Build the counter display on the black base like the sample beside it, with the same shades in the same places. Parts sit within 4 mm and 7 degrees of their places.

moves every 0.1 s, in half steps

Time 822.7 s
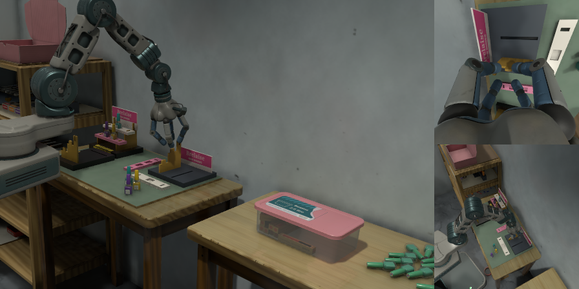C516 R466619683517597519402518497036t500472657i528500658m500527658r473500658e412506640

R500500500
hold
R500500500
hold
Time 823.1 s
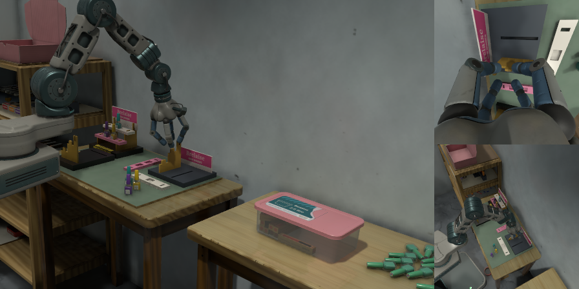C516 R466618683518597519402518497036t500472657i528500658m500527658r473500658e412506640

hold
hold
R501510503498500499500
R501522503497500501500
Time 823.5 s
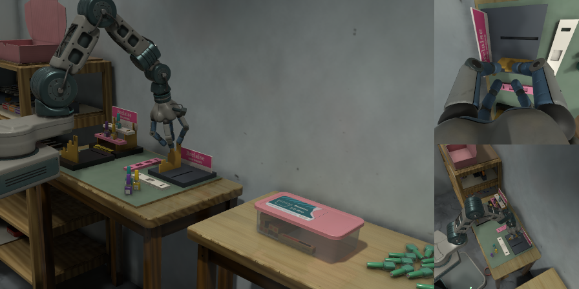C516 R466620683518597519402519497036t500472657i528500658m500527658r473500658e412507640

R502536505
R502544505
R503544506
R504540505
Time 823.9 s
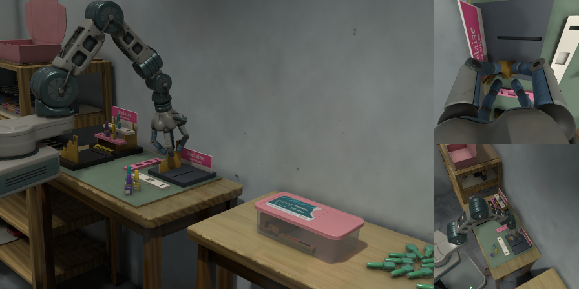C516 R467629685517597518402518497036t500472657i528500658m500527658r473500658e417511644

R504528502
R500518500
R500508500
R500504500
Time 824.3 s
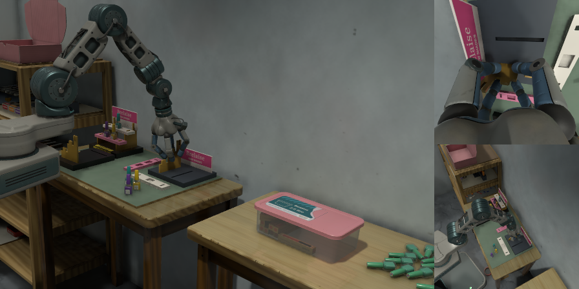C516 R467632685517597518402518497036t500472657i528500658m500527658r473500658e419513646

hold
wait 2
Rt500505500i494500500m500494500r506500500
hold
Rt500505500i494500500m500494500r506500500
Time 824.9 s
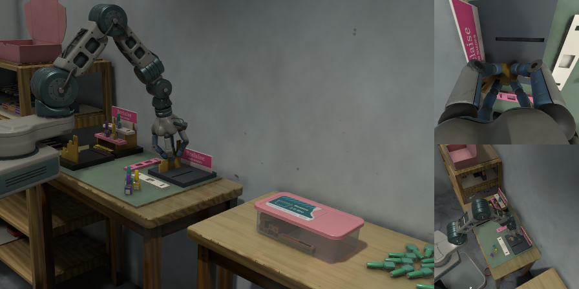C516 R467632685517597518402518497028t500476657i523500658m500523658r477500658e419513646

Rt500505500i494500500m500494500r506500500
Rt500505500i494500500m500494500r506500500
Rt500505500i494500500m500494500r506500500
Rt500505500i494500500m500494500r506500500
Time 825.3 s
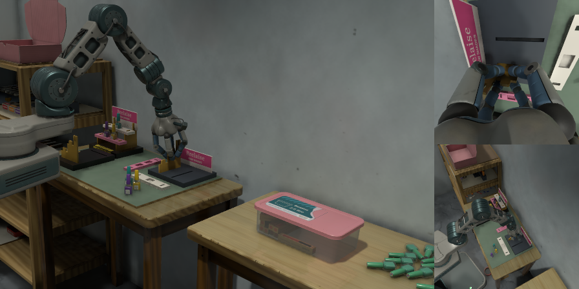C516 R467632685517597518402518497016t500482657i517500658m500517658r483500658e419513646

Rt500505500i494500500m500494500r506500500
Rt500503500i499500499m500499499r501500499
Rt500504497i492500495m500492495r508500495
Rt500508495i485500491m500485491r515500491
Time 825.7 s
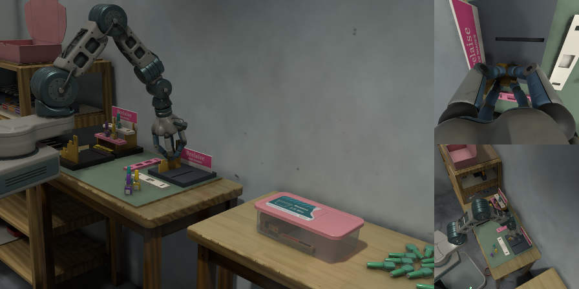C516 R467632685517597518402518497011t500485657i515500658m500515657r485500658e419513646

Rt500511494i480500489m500480489r520500489
R500490500m500482490
R500476500t500510495r518500490
R488464505499506502500
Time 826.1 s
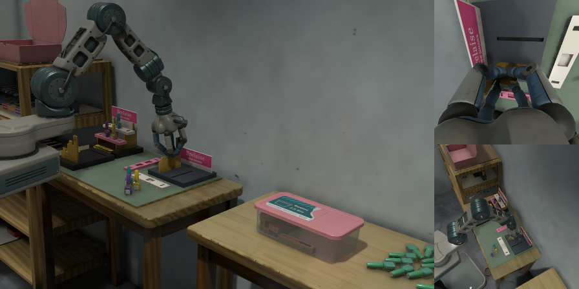C516 R467629685517597518402518498009t500486656i514500657m500514657r487500657e418512645

R469456515498518504500
R445460529498532504500
R425472537497544505500
R411486542497552505500
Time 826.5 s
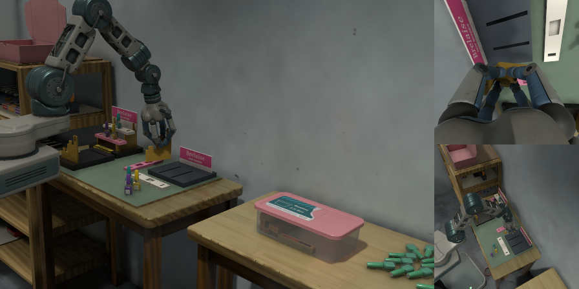C516 R455622691518598512404515522009t500486656i514500657m500514657r487500657e407508647

R406494547497558505500
R401498551495560504500
R400498550496560503500
R398498549497560501500
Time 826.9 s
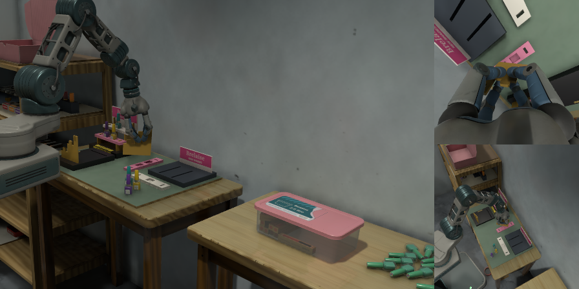C516 R436622699519598503418514556009t500486656i514500657m500514657r487500657e392508656

R398498549498562499500
R398500549498562499500
R400500550497560496500
R403500547497558496500
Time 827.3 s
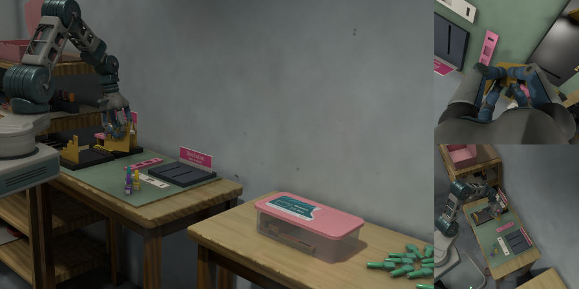C516 R415621709519598493451516586009t500486656i514500657m500514657r487500657e378511665

R407500545498556495500
R417504539499550493500
R428508536499544493500
R446514528498532495500
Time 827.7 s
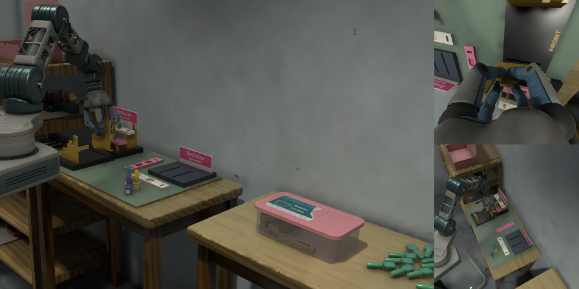C516 R395622718520597484489518598009t500486656i514500657m500514657r487500657e366516673

R472518514499518497500
R491518504
R500510500
hold
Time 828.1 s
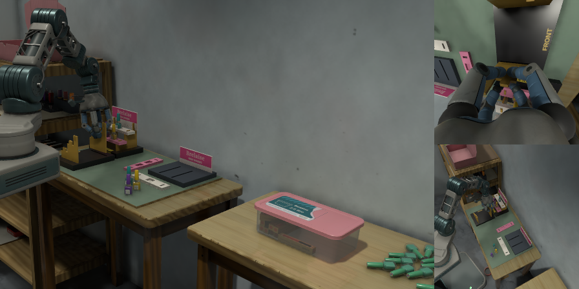C516 R393625719520596483494519598009t500486656i514500657m500514657r487500657e364519676

R500500500
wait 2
R502502501502500501500
R502504501504500502500
R503506499
